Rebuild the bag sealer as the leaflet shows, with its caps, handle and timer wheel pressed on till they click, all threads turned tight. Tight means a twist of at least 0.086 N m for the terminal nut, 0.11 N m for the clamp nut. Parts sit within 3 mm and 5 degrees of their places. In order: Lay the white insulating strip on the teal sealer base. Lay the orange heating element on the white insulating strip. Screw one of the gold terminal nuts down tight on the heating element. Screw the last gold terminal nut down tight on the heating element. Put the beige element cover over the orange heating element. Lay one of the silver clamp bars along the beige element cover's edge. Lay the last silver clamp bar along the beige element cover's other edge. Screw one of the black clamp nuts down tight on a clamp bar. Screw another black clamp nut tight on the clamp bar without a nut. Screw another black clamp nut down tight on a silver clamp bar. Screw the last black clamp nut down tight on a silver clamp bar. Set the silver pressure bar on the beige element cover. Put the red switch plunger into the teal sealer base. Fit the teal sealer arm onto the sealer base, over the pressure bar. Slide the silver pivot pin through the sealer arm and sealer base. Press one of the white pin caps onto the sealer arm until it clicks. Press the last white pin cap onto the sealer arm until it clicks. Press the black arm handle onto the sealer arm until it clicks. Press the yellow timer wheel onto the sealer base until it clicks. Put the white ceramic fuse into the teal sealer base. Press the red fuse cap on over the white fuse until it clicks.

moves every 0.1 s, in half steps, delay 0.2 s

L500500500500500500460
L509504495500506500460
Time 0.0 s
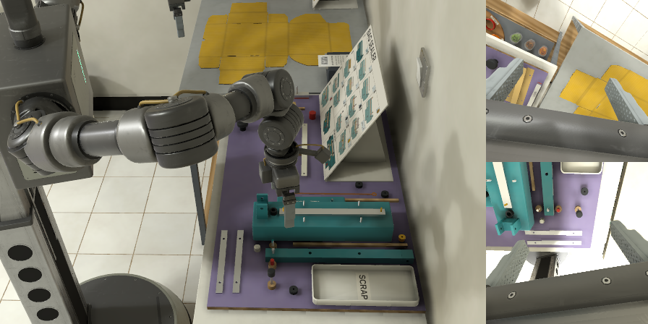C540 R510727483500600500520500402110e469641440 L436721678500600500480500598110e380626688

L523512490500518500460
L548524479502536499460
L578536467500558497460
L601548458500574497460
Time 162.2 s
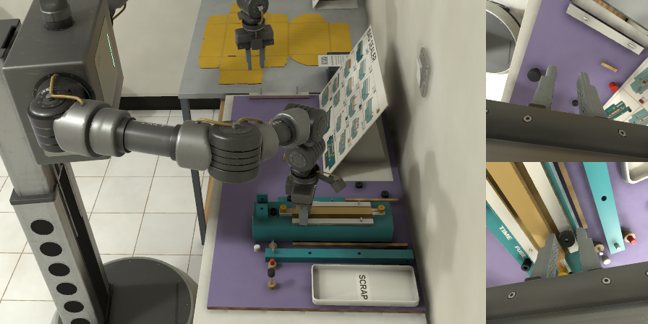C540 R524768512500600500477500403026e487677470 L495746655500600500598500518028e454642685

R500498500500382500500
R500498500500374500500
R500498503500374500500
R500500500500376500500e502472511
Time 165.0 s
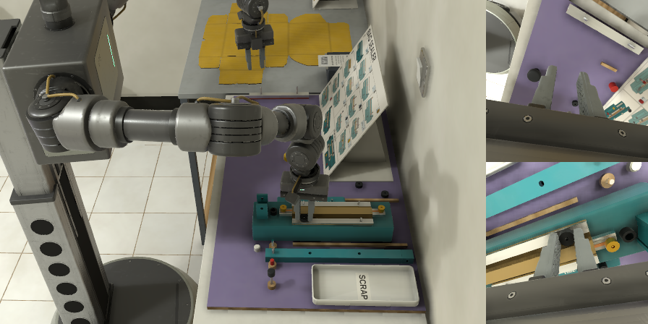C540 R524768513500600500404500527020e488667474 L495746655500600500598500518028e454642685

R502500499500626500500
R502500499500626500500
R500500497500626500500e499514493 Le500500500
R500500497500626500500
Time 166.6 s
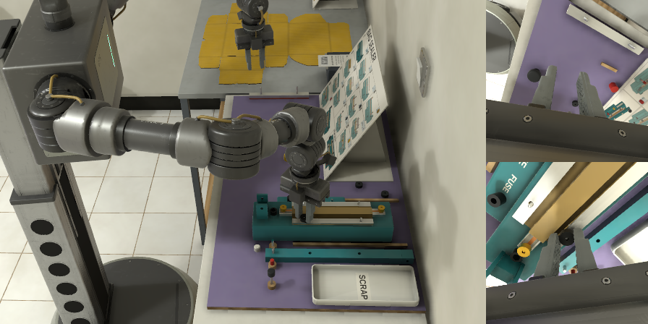C540 R524768513500600500575500433020e487675470 L495747655500600500598500518028e454642685

R499500498500626500500
R499500498498618501500e499520498
R500500497498576501500
hold
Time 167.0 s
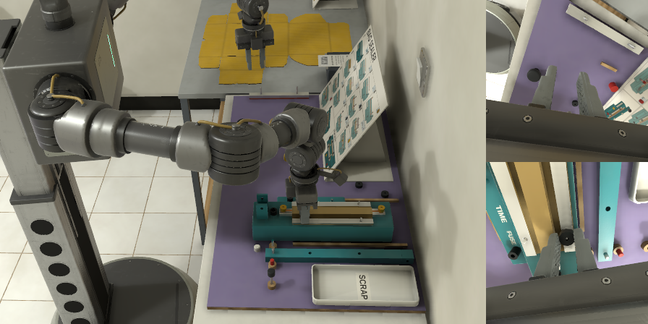C540 R524768513500600500495500400020e487678469 L496747655500600500598500518028e454642685

hold
R500500497500500500500
hold
hold
R499500498499500498510
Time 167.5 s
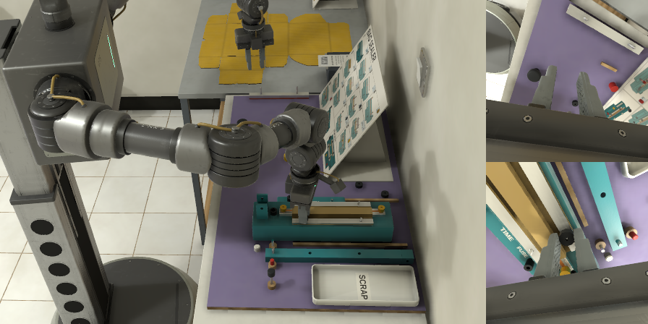C540 R524768513500600500472500404020e487679469 L495746655500600500598500518028e454642685

R499500498499500498506
hold
hold
hold
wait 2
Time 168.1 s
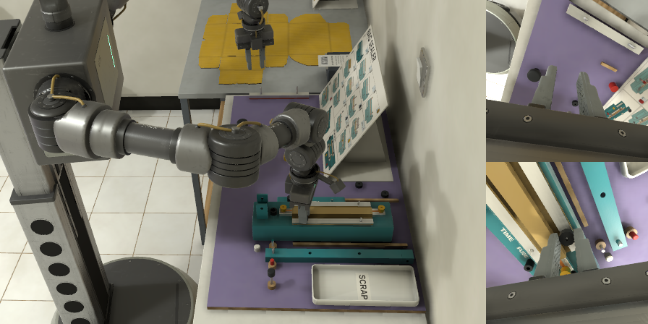C540 R524768513500600500471500404020e487679469 L495746655500600500598500518028e454642685

hold
R501500502500472500500
R501500502500424500500
R500498500500388500500e502474506
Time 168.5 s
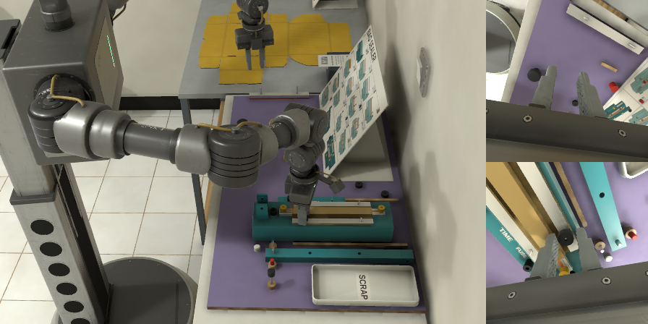C540 R524768512500600500471500404026e487679469 L495746655500600500598500518028e454642685

R500498500500378500500
R500498500500374500500
R498502501500374500500
R500500500500374500500e502472511
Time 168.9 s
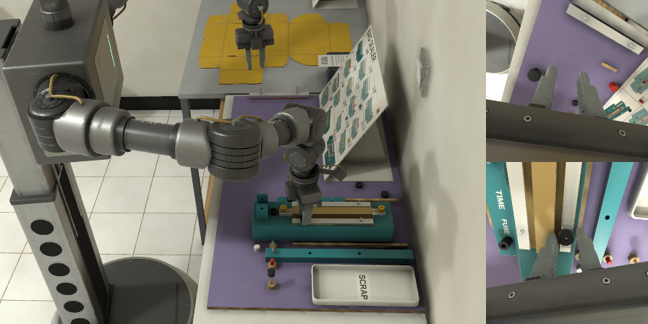C540 R524768512500600500537500407026e487675470 L495746655500600500598500518028e454642685

R500500500500374500500
R500498500500374500500
R497500500500376500500e502474514
R500498500500374500500e501480510
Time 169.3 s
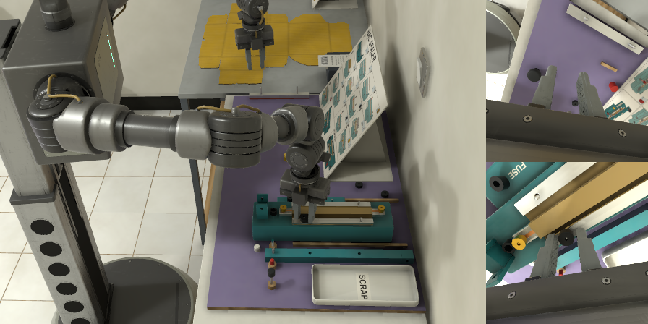C540 R524768512500600500596500471026e487670472 L495746655500600500598500518028e454642685

R500500500500374500500
R500500500500376500500e500500500
R500498500500374500500e500506497
R499500498500374500500
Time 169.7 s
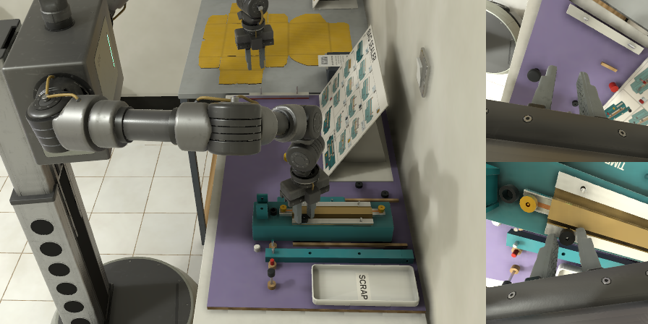C540 R524768512500600500583500556026e488666474 L495747655500600500598500518028e454642685

R500500500500374500500e500500500
R500498500500374500500
R499500498500374500500e499500496
R500500500500376500500e499500496
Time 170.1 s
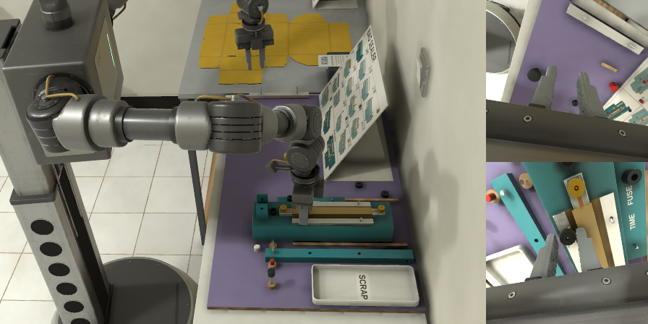C540 R524768512500600500508500600026e488666475 L495746655500600500598500518028e454642685

R500502500501376502500e500506497
R500500500501376502500e500504497
R500500500500374500500
R500500500500400500474e500502500
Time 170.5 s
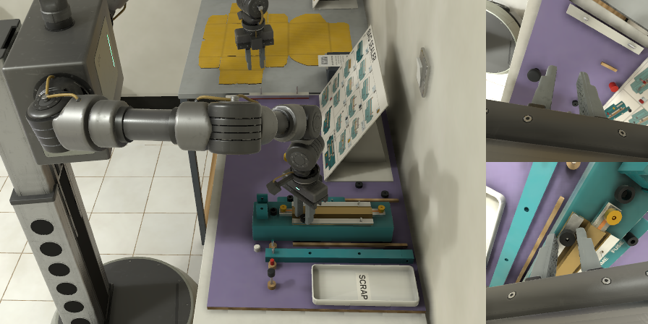C540 R524768512500600500427500569026e488666474 L495746655500600500598500518028e454642685

R500498500500450500500
hold
hold
hold
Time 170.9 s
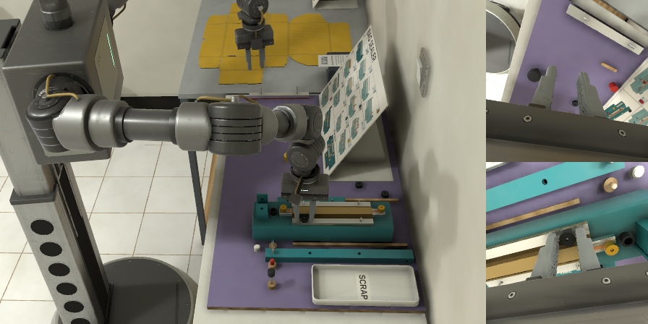C540 R524768512499600500400500509020e488667474 L495747655500600500598500518028e454642685

hold
R500498500500526500500
R500498500500574500500
R500498500500612500500
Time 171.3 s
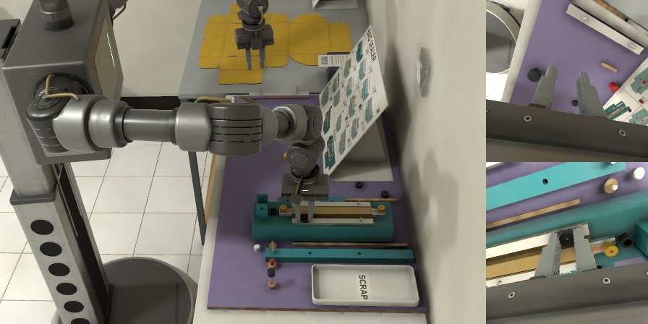C540 R524768512500600500400500510019e488667474 L495746655500600500598500518028e454642686

R500498500500624500500
R500498500499626498500
R502498499499626498500
R502498499499626498500e499520493
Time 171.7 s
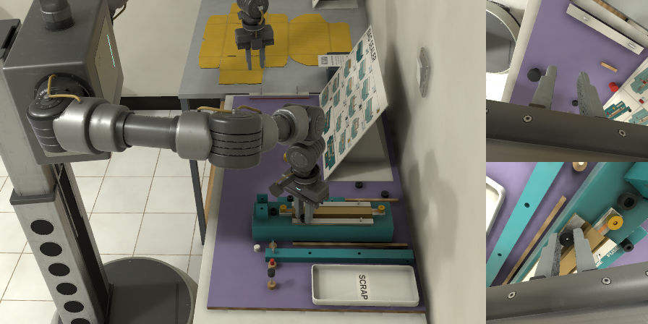C540 R524768512499600500435500576019e487671472 L495746655500600500598500518028e454642686

R502498499500624500500e499508496
R502498499500626500500e500502497
R502498499499628498500e502498499
R502498499499626498500e501494502 Le502500499
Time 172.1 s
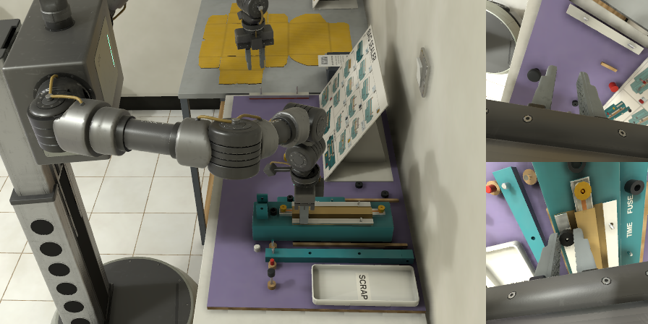C540 R524768513499600500518500598019e487676470 L495746655500600500598500518028e454642686

R502498499499624498500e500498500
R500498497500626500500e501498502 Le502498499
R500498497500628500500e500498497
R500498497498628501500e500494503 Le500502500
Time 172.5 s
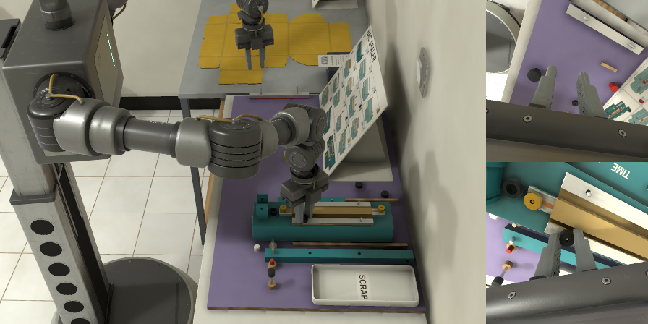C540 R524768513500600500588500547019e487675470 L495746655500600500598500518028e454642685

R500498497498626501500
R500498497498626501500e501500502
R500498497500628500500e499496498
R500498497498626501500e501492504
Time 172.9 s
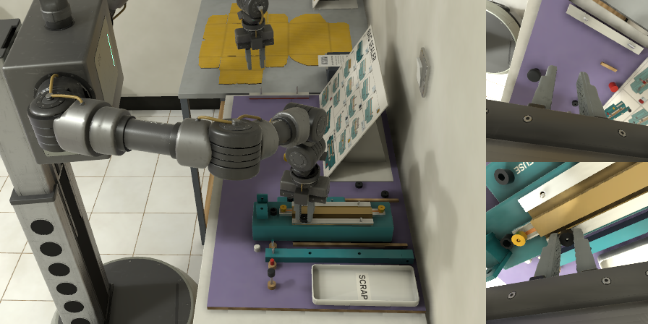C540 R524768513500600500592500460019e487676470 L495746655500600500598500518028e454642685

R499498498498626501500
R499498498497626500500e499512496
R499498498499626498500 Le500498497
R499498498500598500500
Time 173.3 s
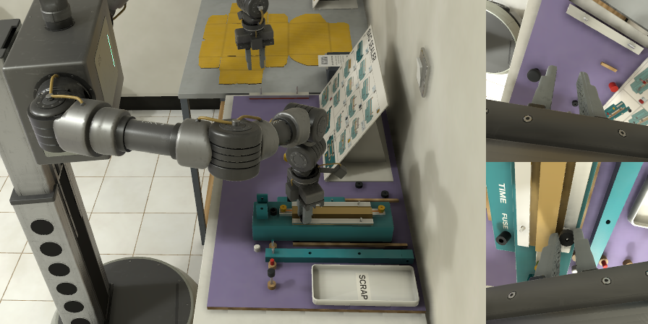C540 R524768513500600500525500403019e487676470 L495747655500600500598500518028e454642686

R499498498500554500500
hold
hold
hold
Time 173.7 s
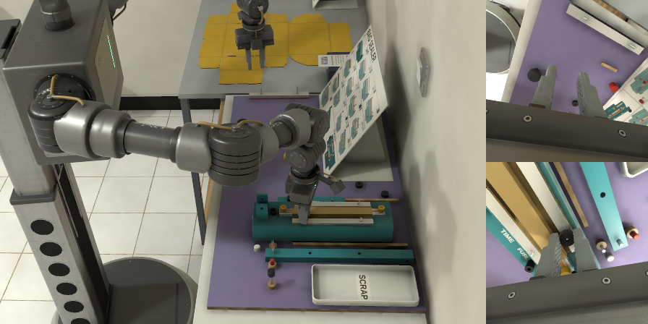C540 R524768513500600500469500405019e487678470 L495747655500600500598500518028e454642685

R499498498500498500510
R499498498500500500507
R499498498500500500500
hold
R500500500500472500500
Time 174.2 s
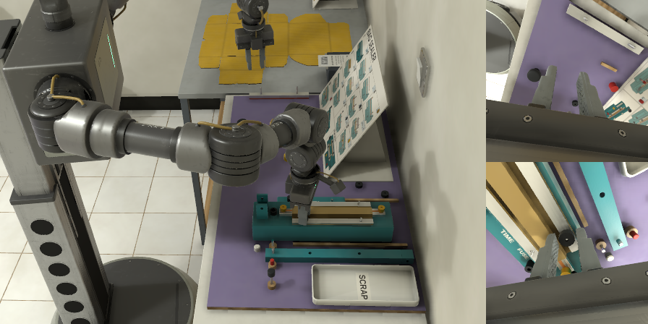C540 R524768512500600500469500405027e487678470 L495746655500600500598500518028e454642685

R500500500500426500500
R498500501500388500500
R498500501500374500500
R500498500500374500500e502476509
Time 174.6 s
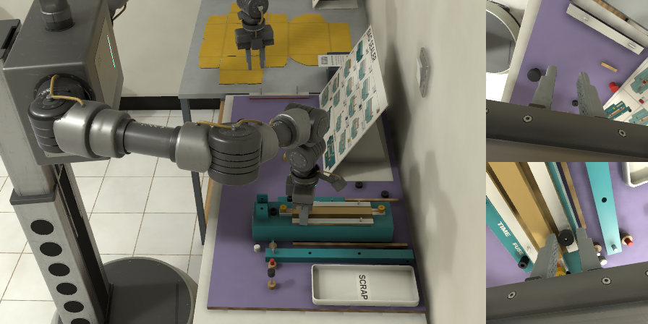C540 R524768512500600500491500400026e487677470 L495746655500600500598500518028e454642685

R500498500500374500500
R500500500500374500500e502470509
R500502500500374500500
R500498500500374500500
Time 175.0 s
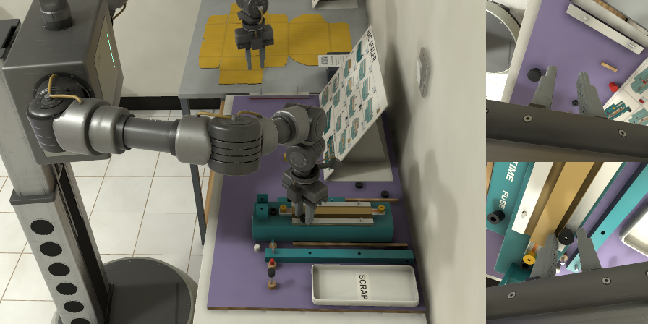C540 R524768512500600500572500431026e487673471 L495746655500600500598500518028e454641685

R498498501500376500500e502470514
R500498500500374500500e501478510
R500500500500374500500
R500500500500374500500e500500500
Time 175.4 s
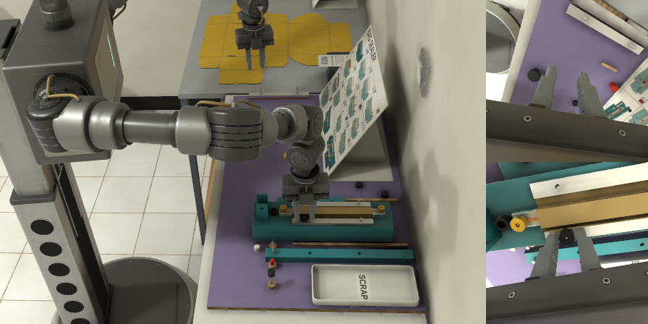C540 R524768512500600500599500513026e488667474 L495746655500600500598500518028e454641685

R500498500500374500500e499506493
R499500498501374502500
R500500500500374500500e500500500
R500500500502374499500
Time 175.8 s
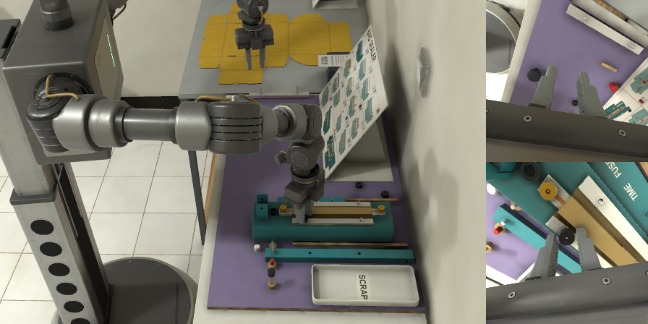C540 R524768513500600500551500586026e488667474 L495746655500600500598500518028e454641685

R499502498500374500500e499500496
R500498500500374500500e500506497
R500500500500374500500
R500500500500374500500e500500500
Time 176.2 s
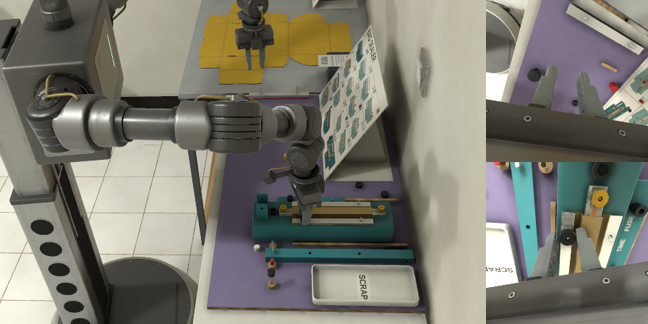C540 R524768512500600500465500594026e488666474 L495746655500600500598500518028e454641685

R500500500500374500500
R500500500500372500500e500502500
R500498500500374500500e499504493
R499500498501402502474
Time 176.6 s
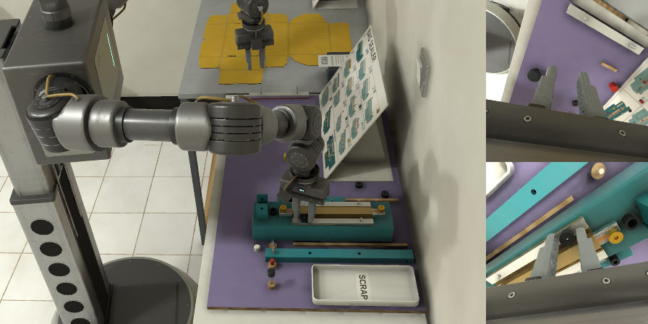C540 R524768512500600500405500530026e488666475 L495747655500600500598500518028e454642685

R500500500501450502500
hold
R498500501500498500500
hold
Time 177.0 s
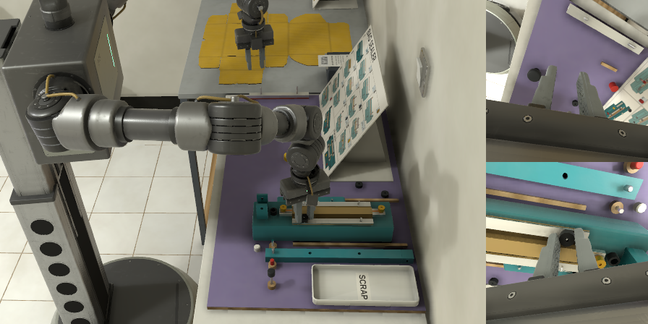C540 R524768512500600500406500465020e488666474 L495746655500600500598500518028e454641685

hold
R498500501500550500500
R498500501500600500500
R498500501500626500500
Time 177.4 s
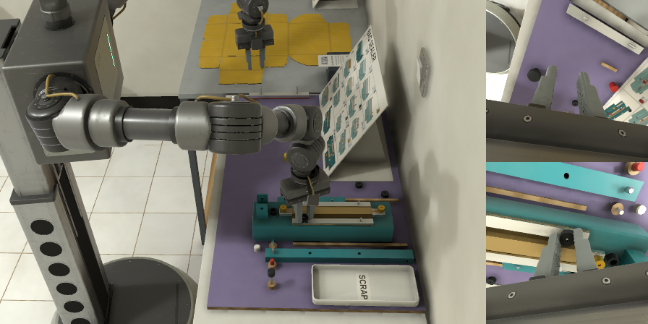C540 R524768512500600500406500466019e488666474 L495746655500600500598500518028e454641685

R500500500500626500500
R501500502500628500500
R501500502500628500500
R501500502500626500500
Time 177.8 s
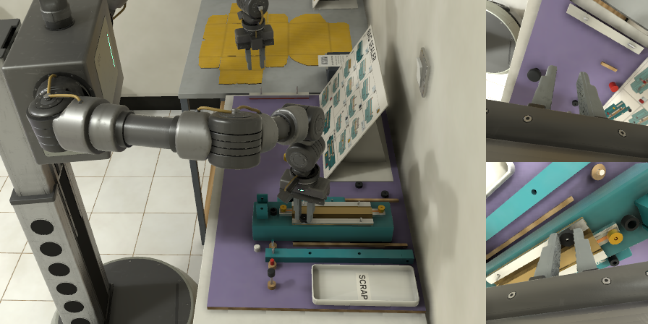C540 R524768512499600500413500550019e487671472 L495746655500600500598500518028e454641685

R503498500499624498500e500508497
R503498500499626498500e498496501
R502498499499626498500e501494502 Le500500500
R502498499499626498500e502496499
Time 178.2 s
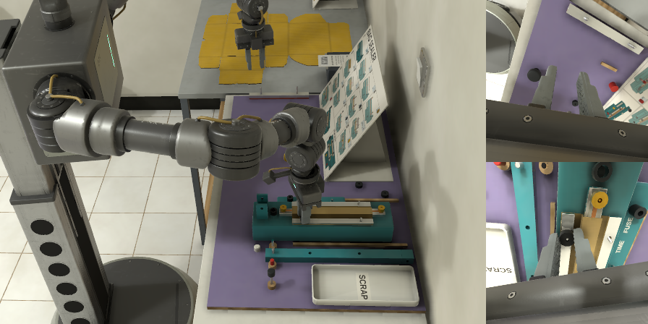C540 R523768513499600500485500599019e487676470 L495746655500600500598500518028e454641685

R503498497499626498500e500498500
R503498497500626500500e500496503 Le502498499
R503498497500626500500e502500499
R502498496497628500500e500498500 Le499502498
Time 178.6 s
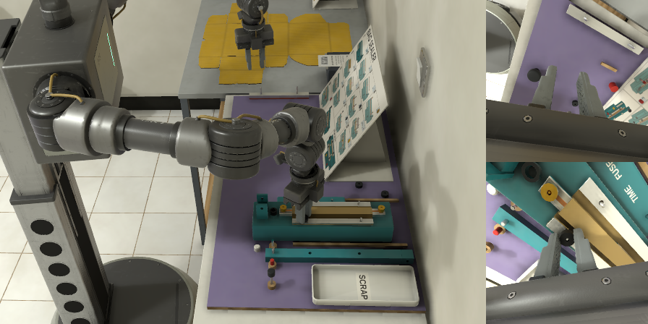C540 R523768513500600500567500574019e487675470 L495746655500600500598500518028e454641685

R500498494497628500500e500500500
R500498494498626501500e500498500
R500498494500626500500e499500498 Le500500500
R499498496498628501500e501498502
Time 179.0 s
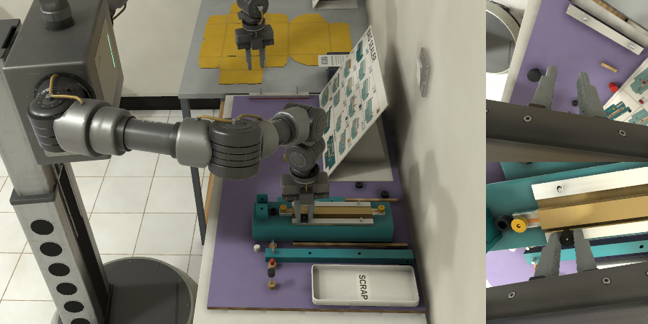C540 R524768513500600500600500493019e487675470 L495747655500600500598500518028e454641685

R499498496498628501500e501500502
R499498496498628501500e498498501
R502498499500628500500
R503500500499628498500e497514497
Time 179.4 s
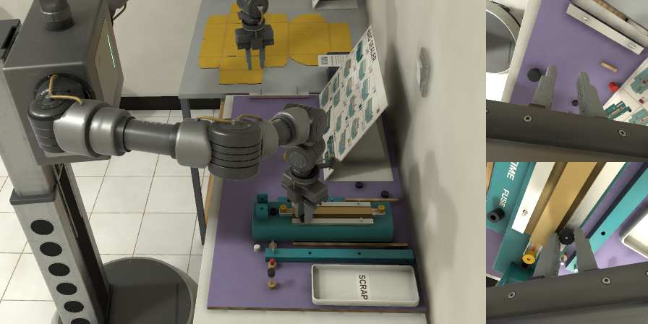C540 R523768512499600500557500418020e487676470 L495746655500600500598500518028e454641685

R503500497499620498500
R502500499500580500500
R499500498500536500500
hold
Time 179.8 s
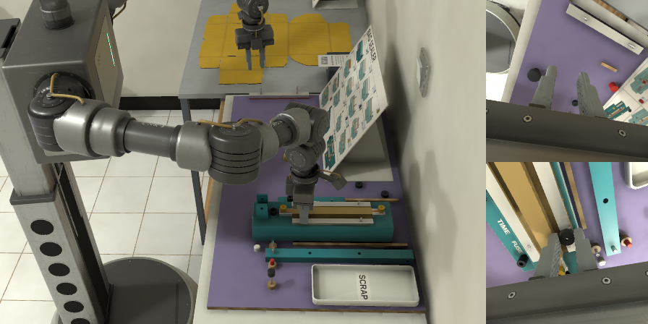C540 R524768513500600500477500403020e487678470 L495746655500600500598500518028e454641685

hold
R499500498500508500500
R499500498500516500500
R499500498500514500500
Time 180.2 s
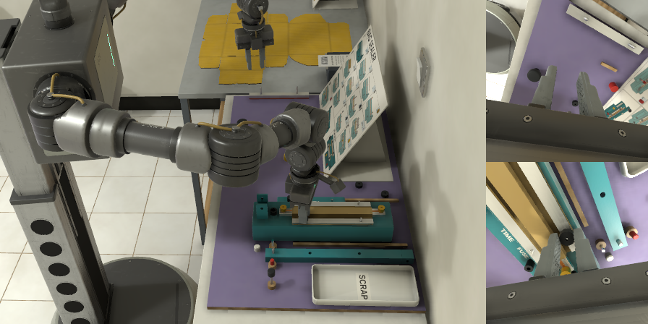C540 R524768513500600500470500405020e487679470 L495747655500600500598500518028e454641685

hold
hold
R500500497500500500510
R502500499500500500507
hold
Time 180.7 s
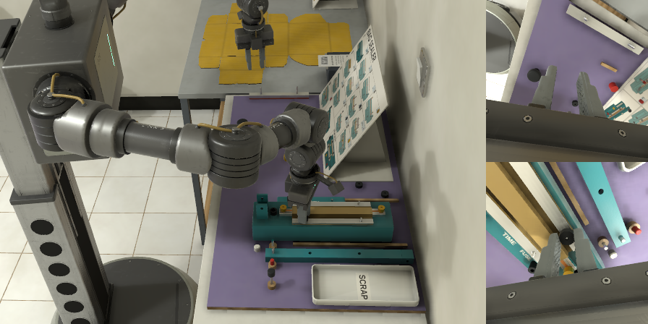C540 R524768513500600500463500407020e487679469 L495746655500600500598500518028e454641685

hold
R500496500
R498484501e503478500
R500468503500496500500e503458503 Le500504500
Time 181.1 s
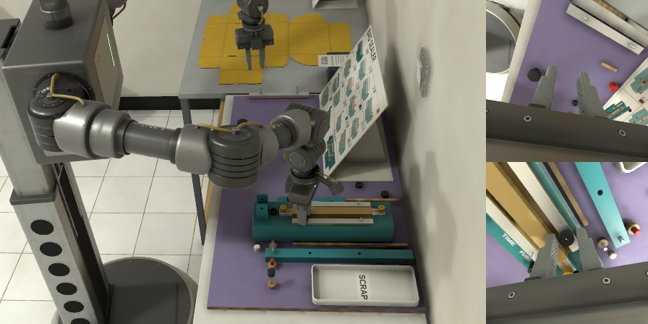C540 R524768512500600500463500407027e487679469 L495746655500600500598500518028e454641685

R502456511500468500500e504450510
R504450523500438500507
R505462533500414500500
R504476536500404500500
